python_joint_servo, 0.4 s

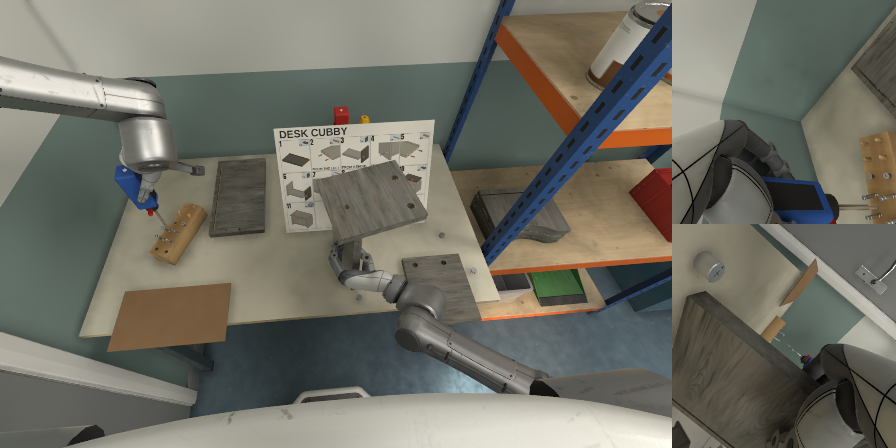R joints -3 32 -50 109 41 6 -117, 501 -61 928, 97 23 1, -22 97 -9, 11, tips 16 33 134, 25 61 135, 7 61 135, -11 60 131. L joints 90 58 -113 97 -129 74 -100, 619 390 1049, -16 51 -85, -95 -30 0, 35, tips 14 -22 134, 25 -72 135, 7 -74 135, -12 -73 131. Torso joints 900. Base. Head -5 56. Camera 125 -5 1586, 56 -5 -83, -9 -100 0
right.servo_j([-0.045, 0.559, -0.878, 1.908, 0.713, 0.099, -2.045])
right.gripper.move(0.011)
right.move_thumb(0.016, 0.033, 0.134)
right.move_index(0.025, 0.061, 0.135)
right.move_middle(0.007, 0.061, 0.135)
right.move_ring(-0.011, 0.060, 0.131)
left.servo_j([1.574, 1.019, -1.980, 1.691, -2.258, 1.292, -1.746])
left.gripper.move(0.035)
left.move_thumb(0.014, -0.022, 0.134)
left.move_index(0.025, -0.072, 0.135)
left.move_middle(0.007, -0.074, 0.135)
left.move_ring(-0.012, -0.073, 0.131)
torso.move(0.900)
base.move(0.000, 0.000, 0.000)
head.move(-0.089, 0.976)

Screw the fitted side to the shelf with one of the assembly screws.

right.servo_j([-0.049, 0.558, -0.876, 1.910, 0.709, 0.096, -2.049])
right.gripper.move(0.001)
right.move_thumb(0.021, 0.089, 0.099)
right.move_index(0.018, 0.027, 0.114)
right.move_middle(0.006, 0.046, 0.127)
right.move_ring(-0.011, 0.052, 0.127)
left.servo_j([1.544, 0.885, -1.920, 1.425, -2.150, 1.305, -1.795])
left.gripper.move(0.021)
left.move_thumb(0.022, -0.082, 0.101)
left.move_index(0.021, -0.038, 0.120)
left.move_middle(0.006, -0.052, 0.126)
left.move_ring(-0.011, -0.064, 0.128)
